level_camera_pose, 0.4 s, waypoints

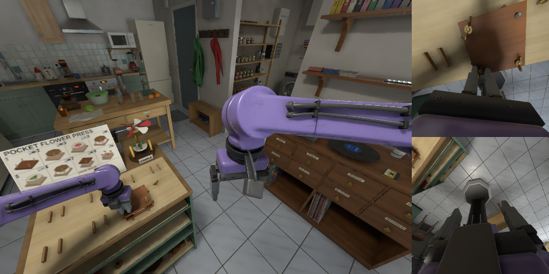R 73 311 214, 0 100 0, 99 0 14, 94. L -344 601 325, 0 100 0, 98 0 19, 16. Camera 1538, 0 57 82, 100 0 0
R518578304500600500599500514094 L414650331500600500598500519016

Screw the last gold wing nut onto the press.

L416643337500600500588500547016
